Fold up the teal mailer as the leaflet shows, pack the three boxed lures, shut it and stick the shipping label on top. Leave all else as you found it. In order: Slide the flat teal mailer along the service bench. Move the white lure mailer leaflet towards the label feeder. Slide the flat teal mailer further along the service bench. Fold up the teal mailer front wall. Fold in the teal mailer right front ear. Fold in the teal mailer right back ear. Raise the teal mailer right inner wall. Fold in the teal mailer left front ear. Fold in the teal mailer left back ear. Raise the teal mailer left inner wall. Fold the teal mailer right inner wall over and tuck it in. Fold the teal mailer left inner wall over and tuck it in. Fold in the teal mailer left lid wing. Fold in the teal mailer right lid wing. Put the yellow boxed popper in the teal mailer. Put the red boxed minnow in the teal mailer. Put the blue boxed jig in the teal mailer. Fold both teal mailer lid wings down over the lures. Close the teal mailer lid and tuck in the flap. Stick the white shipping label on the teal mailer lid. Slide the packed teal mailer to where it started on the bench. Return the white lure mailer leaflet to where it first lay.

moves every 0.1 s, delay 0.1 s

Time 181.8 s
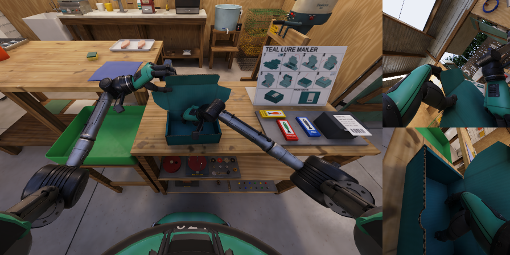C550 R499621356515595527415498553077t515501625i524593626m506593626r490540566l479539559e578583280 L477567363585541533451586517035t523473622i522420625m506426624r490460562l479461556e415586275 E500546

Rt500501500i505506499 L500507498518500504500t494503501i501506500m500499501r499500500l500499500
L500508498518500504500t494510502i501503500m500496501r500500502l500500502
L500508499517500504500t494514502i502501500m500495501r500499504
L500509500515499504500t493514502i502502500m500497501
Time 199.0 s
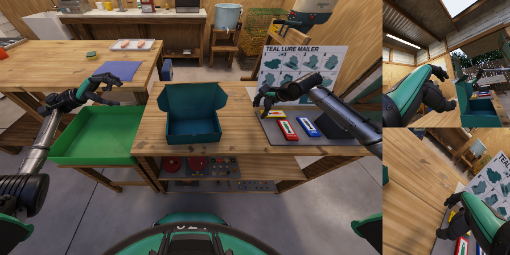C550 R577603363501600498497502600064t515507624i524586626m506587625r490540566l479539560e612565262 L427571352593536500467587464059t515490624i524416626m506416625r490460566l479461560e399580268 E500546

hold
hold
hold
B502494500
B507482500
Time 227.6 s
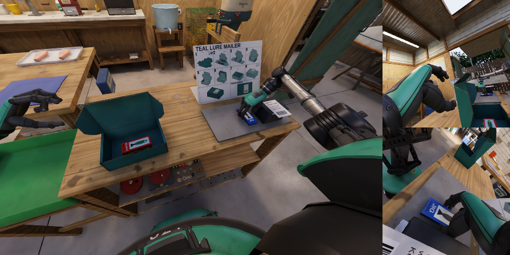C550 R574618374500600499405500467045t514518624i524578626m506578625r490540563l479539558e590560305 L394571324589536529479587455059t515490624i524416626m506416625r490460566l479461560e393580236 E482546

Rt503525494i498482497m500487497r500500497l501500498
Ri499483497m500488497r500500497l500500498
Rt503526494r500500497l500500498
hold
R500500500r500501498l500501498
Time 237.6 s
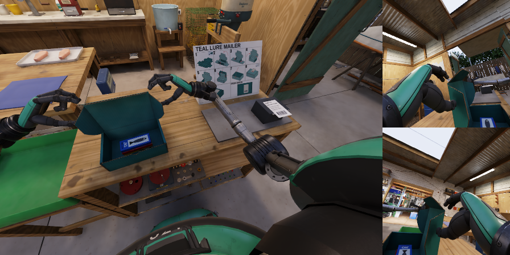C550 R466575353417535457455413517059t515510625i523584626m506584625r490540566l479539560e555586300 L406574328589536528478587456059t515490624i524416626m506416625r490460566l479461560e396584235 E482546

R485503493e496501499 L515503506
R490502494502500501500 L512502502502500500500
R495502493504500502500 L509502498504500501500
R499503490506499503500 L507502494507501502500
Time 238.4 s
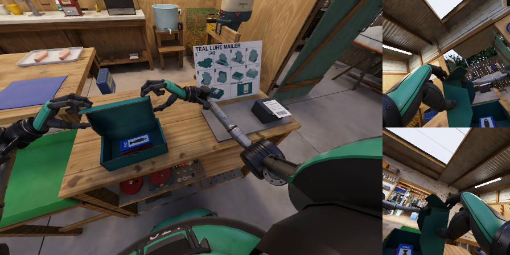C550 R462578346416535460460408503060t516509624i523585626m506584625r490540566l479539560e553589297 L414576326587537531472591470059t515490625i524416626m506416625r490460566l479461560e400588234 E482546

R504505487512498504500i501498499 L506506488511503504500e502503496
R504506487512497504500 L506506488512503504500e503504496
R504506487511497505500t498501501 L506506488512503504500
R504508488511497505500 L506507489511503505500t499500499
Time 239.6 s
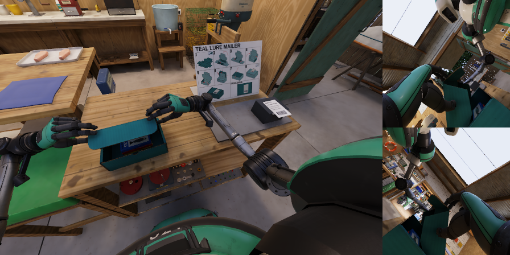C550 R467587332412538470479415452059t514509625i524584625m506584625r490540566l479539560e555593291 L420586312582539541450584520060t515491624i524416625m506416625r490460566l479461560e403592228 E482546

R502512493511498503500t501505500i499497500m500497500r500500499l500501499 L504511493510502505500
R502512493511498503500t501507500r500500497l501500497e504500499 L503511494510502505500t500499500
R502512492512498503500m500497500l501500497 L503512494511503506500i500502499
R502515492515497504500r500500497l501500497 L504515493513503507500
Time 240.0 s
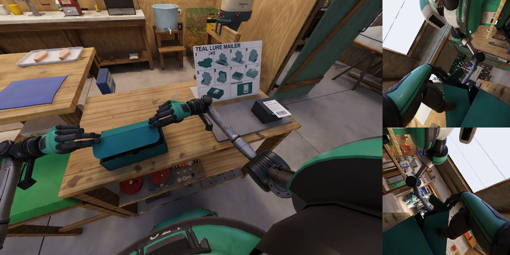C550 R468592329411539474484423438057t515511625i523585625m506581625r490540564l479539557e557594290 L421591309581539544444576533060t514491624i524416625m506416625r490460566l479461560e404593226 E482546

R502519491517497505500t501504500r500500497 L505519492516503509500t500499500e496499492
R502520492517497504500t500502500r500501498l500501498 L504520492516503509500e491496490
R502518494515498503500i500497500m500501500 L502517494513502508500e493496492
R504508498t501501500i500498500l500500501 L498507496506501503500t501498501i500501501
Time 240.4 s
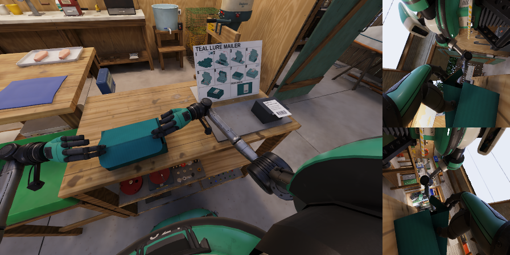C550 R470599326410538480491438422056t514512625i523585625m506580625r490540561l479540555e558595289 L422598306577539550437560549060t514491624i524417625m506416625r490460566l479461560e402592223 E482546

R507498502499500500500r499500501 L493497497498500499500
R515490507491500498500t502500500r500500502l500500502 L485490495492500496500
R523485510488501497500t501499500r500500502 L477485491490499494500t502499500i501500500
R531486511491501498500t500498500i501500500m500503500r500500504l500499503 L471486486492499495500t500501500i500499500
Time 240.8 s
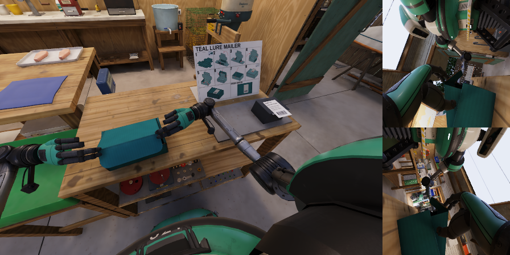C550 R474597327410539478490434426056t515512625i523584625m506581625r490540563l479540557e560594289 L418596304578540548439565546058t515489625i524417626m506416625r490460566l479461560e401591222 E482546

R533490509494501499500r500500502 L470489484495499497500t500501499
R522494506i500501500r500500502l500500502 L480494489497500498500
R508498502
hold
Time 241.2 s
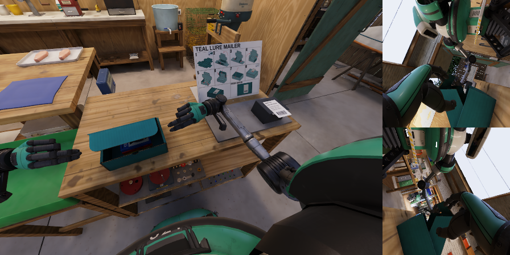C550 R485593331411538477487429431059t515510625i524584625m506584625r490540566l479539560e565593289 L408592299580539546442571540059t515490624i524416626m506416625r490460566l479461560e397588221 E482546

hold
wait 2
L501499499
L502498499
hold
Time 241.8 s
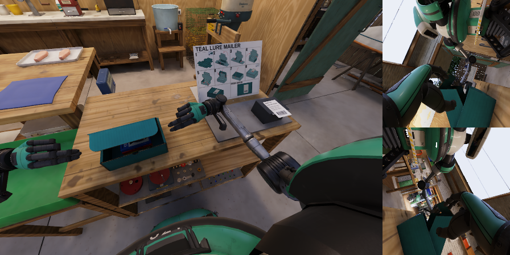C550 R485593331411538477488429431059t515510625i524584625m506584625r490540566l478539560e565593289 L408592299580539546442571540059t515490624i524416626m506416625r490460566l479461560e397588220 E482546

L500499499
hold
hold
R497491499497505495500t500502500i500497500m500497500 L494493515495496505500t500503500i500497500m500497500
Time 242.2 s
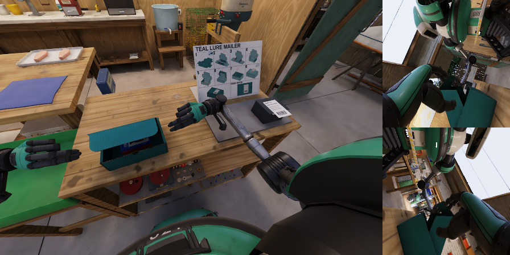C550 R484593331411538477488429431059t515510625i524584625m506584625r490540566l478539560e565593289 L409591299580539546442571540059t515490624i524416626m506416625r490460566l479461560e397588220 E482546

R495483499494511490500t500504500i500495500m500495500e518500492 L488487530490491509500t500509500i500491500m500492500
R494479498493514488500i500495500m500495500 L489485536488490511500t500514500i500487500m500487500
R494479498493514488500t500504500 L494489535487490512500t500514500i500487500m500487500e487484515
R493478498493514489500i500498500 L500493535487490512500
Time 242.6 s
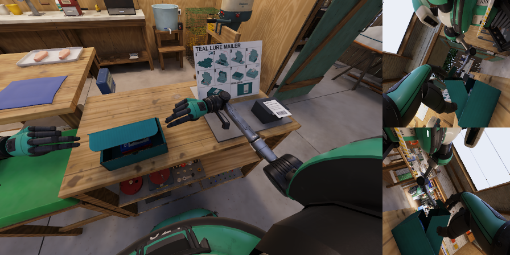C550 R482587330414549487468427440050t515514625i524579626m506579625r490540566l478539560e573593285 L404588311569555547430567524082t515502624i524404626m506405626r490460566l479461560e393583227 E482546

R493478498493515489500t500509498i500495499m500495499r500500498l500500498 L505497534487490512500t500503500
R492480497493515490500t500502500i500499500m500499500r499500500l501500500 L511501534487491512500
R492480497493515490500t500499500i500501500r500500501 L515504534487491513500
R491481497493515490500r500500501l500500501 L520507533488491513500
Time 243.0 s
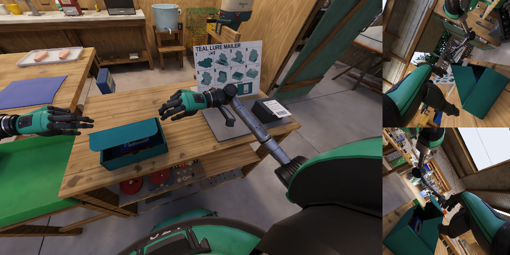C550 R480580330421561497447429454041t515520624i524576625m506576625r490540565l479539559e578591284 L405587323554572544419558504093t515508624i524399626m506399626r490460566l479461560e391579232 E482546

R490482496494516491500t500498500 L523509532488491513500
R488484495494516491500 L526512530488491513500
R487486495494516491500 L527513529488491513500
R487488494494517492500 L528515527488491513500
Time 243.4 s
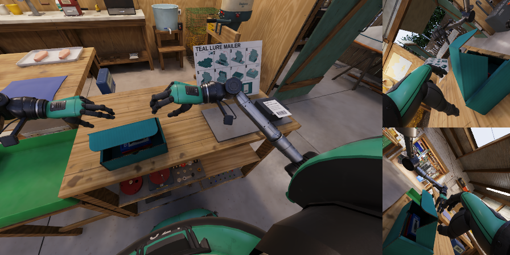C550 R476573329431572507429435475046t515516624i524578625m506577625r490540566l478539560e584587286 L413592336534587535410542484093t515508624i524399626m506399626r490460566l479461560e392576241 E482546

R486491493495517493500 L527515524488491514500
R485493492495518494500 L526516521488491514500
R484495492495518495500 L525516518488491513500
R484498491495518496500 L524516515488491512500
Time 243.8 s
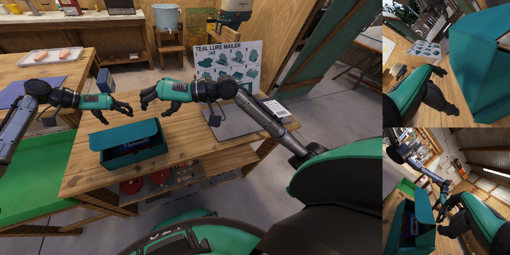C550 R469569327444581518418443502046t515516624i524578625m506577625r490540566l478539560e584583291 L424600347511598518408517465093t515508624i524399626m506399626r490460566l479461560e397573253 E482546

R483500490495519496500 L521516512489491512500
R483501488496519496500 L515516503493494508500
R483502487496519497500 L508516493
R482503486496519498500 L503513490
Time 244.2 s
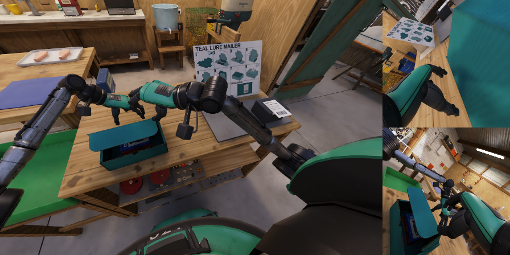C550 R463570322455585526419449528046t515516624i524578625m506577625r490540566l478539560e571589291 L431607349496600505411499455093t515508624i524399626m506399626r490460566l479461560e401573257 E482546

R482504485496520498500 L502507494
R482505484496520499500 L501503498
R483506484497519500500
R482506482497519500500
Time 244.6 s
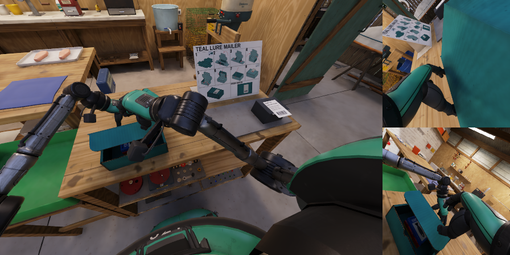C550 R457571317463588531428452550046t515516624i524578625m506577625r490540566l478539560e558594289 L432610348496600506411499455093t515508624i524399626m506399626r490460566l479461560e401574256 E482546

R483505482497518500500e465500500
R489502488498512500500e479496506
Re493497505
hold
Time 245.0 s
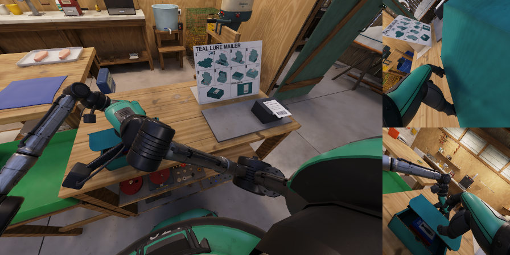C550 R451573311471589536442454567046t515516624i524578625m506577625r490540566l478539560e545595288 L432610348496600506411499455093t515507624i524399626m506399626r490460566l479461560e401574256 E482546

hold
hold
hold
hold
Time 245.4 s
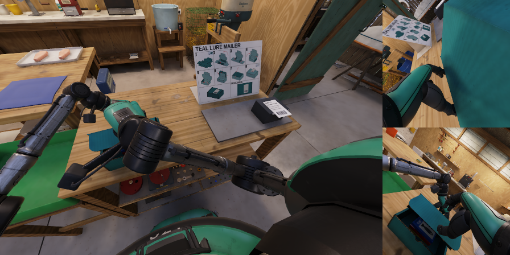C550 R451573311471589535442454568046t515516624i524578625m506577625r490540566l478539560e544595288 L432610347496600506411499455093t515507624i524399626m506399626r490460566l479461560e400574256 E482546

hold
hold
R496511509
R493522516
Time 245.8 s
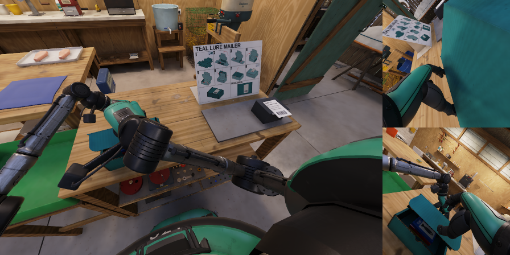C550 R450574311471589535442454568046t515516624i524578625m506577625r490540566l478539560e544595288 L432610347496600506411499455093t515507624i524399626m506399626r490460566l479461560e400574256 E482546

R496528510498500499500
R500528500497500498500
R500526499
R498523505
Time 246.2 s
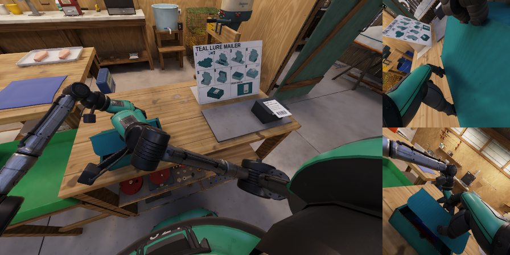C550 R449585314473591533441457569047t515515624i524578625m506577625r490540566l478539560e548597286 L432610347496600506411499455093t515507624i524399626m506399626r490460566l479461560e400574256 E482546

R495520513t499501500
R494518517501500501500
R496515510t499503500
R500514501t499504500e508500498
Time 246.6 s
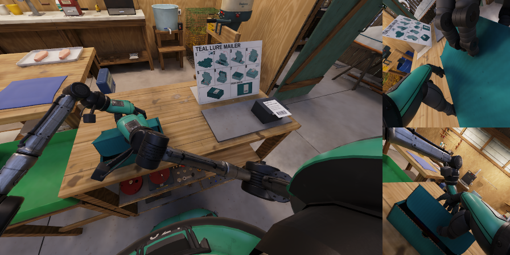C550 R447593319473590533442457569049t516513625i524578625m506577625r490540566l478539560e551598284 L432610348496600506411499455093t514507624i523399626m506399626r490460566l479461560e400574256 E482546

R502512495500500500500
R502511494499500498500t500505500i500498500m500499500
R501507493495500495500t500508499i500495500m500496499r500500497l501500497 Lt501500500
R500504492491500492500t500506500i500496500m500497500r500500498l501500498 Lt502500500
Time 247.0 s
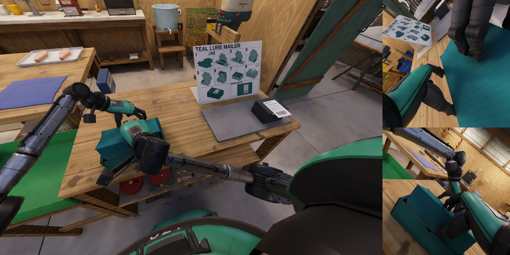C550 R448598317474591533441458569050t516514625i524579625m506578625r490540566l478539560e554598283 L432610348496600506411499455093t514507624i523399626m506399626r490460566l479461560e400574256 E482546

R501502492489500491500t500499500i500499500m500499500r500500501l500500501
R502503493488500491500 Lt500501500
R503505494488499491500t500496500i500502500m500501500 Lt499500500
R503506495489499491500t500498500i500500499m500499500
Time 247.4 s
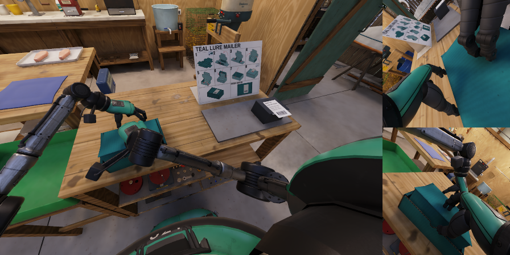C550 R449599313486597518437477575049t516515625i524579625m506579625r490540566l478539560e548598284 L432610348496600506411499455094t515508624i524399626m506399626r490460566l479461560e401574256 E482546

R503508494493500494500t500498500i500501500m500499500
R503511495t500496500i500503500m500501500
R503513496t500491500i500509501m500508500
R502513497t500490500i500510500m500512499
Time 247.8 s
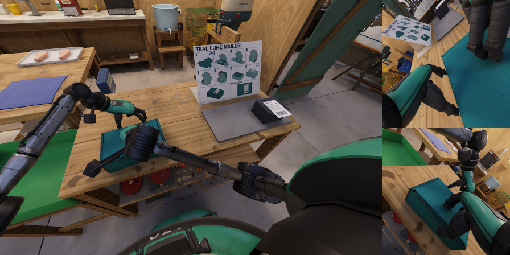C550 R451604311492599510436488576059t516510625i524583626m506583625r490540566l478539560e546598283 L432610348496600506411499455093t515507624i524399626m506399626r490460566l479461560e401574256 E482546

R501509499m500512500
R500504500m501510500
L499500500
hold
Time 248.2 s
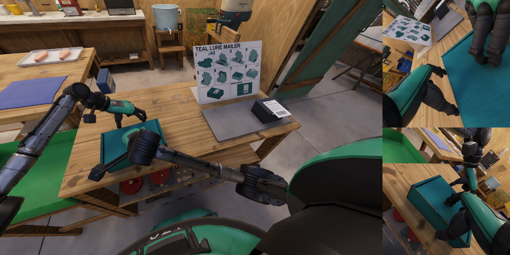C550 R451606311492599510436487576074t516503625i524590625m506594625r490540566l478539560e547598283 L432610348496600506411499455093t515507624i524399626m506399626r490460566l479461560e400574256 E482546

R500499500m500501500 L499498501
R500494499 L499492504
R501485497m500499500 L498483507
R502472493m500496500 L497470507
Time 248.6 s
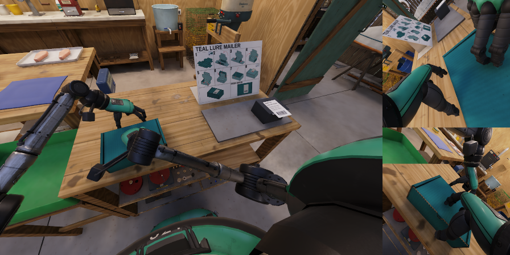C550 R451604310492599510436488576075t516502625i524590625m507595625r490540566l478539560e547598283 L431608349496600506411499455093t515507624i524399626m506399626r490460566l479461560e401574256 E482546

R507464494t499502500i500497500m500497501e490493513 L496463505t500497500i500502500m500502500
R521472507501500500500t499508500i500491500m500492501e510491518 L489470501500499500500t500491500i500508500m500508500
R536486524502500501500t500511500i500487500m500488500e534494513 L481484499499497499500t500488500i500511500m500511500
R545494533503500502500t500510500i500488500m500488500e546496505 L476491498498496499500t500489500i500510500m500512500
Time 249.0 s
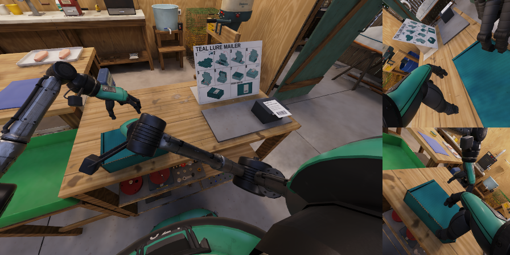C550 R457593311492599511436487576064t515507625i524584625m507588626r490540566l478539560e545596287 L428595350496600506411500454081t515501625i524405626m506405626r490460566l479461560e400569260 E482546

R546495534503500502500t500510500i500488500m500488500e549495500 L475493498498496499500t500488500i500510500m500512500
R546495534503500502500t500509500i500495500m500488500e548493498 L475492498499496500500t500488500i500510500m500512500
R545494534503500503500t500508500i500496500m500494500e548490495 L475491498499496500500t500489500i500510500m500512500
R545495534504500503500t500503500m500496500 L475492498499496500500t500491500i500510500m500505500
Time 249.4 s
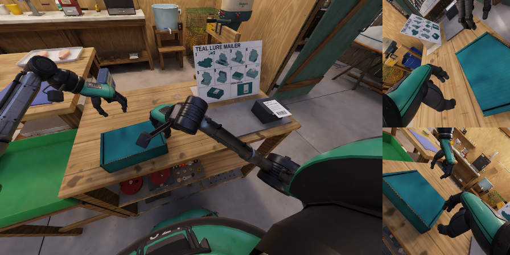C550 R476590326488598515437481575037t515520625i524572625m507572626r490540566l478539560e565593288 L417592349497600504414500448051t515486625i524419626m506421626r490460566l479461560e396566258 E482546

R545494534504500503500i500499500 L475492498499496499500t500498500i500506500m500505500
R546495533504501503500t500505499i500497500m500496499r500500499l501500499 L475493497498496499500t500498500i500504500
R545495533505501504500t500502500i500499500m500499500r500499500l501500500 L475492498498496500500t500497499i500504499m500504499r500500499l500500499
R545494533506501504500t500501500r500499500 L476491498499496500500t500499500i500501500m500501500r500501500e493489498
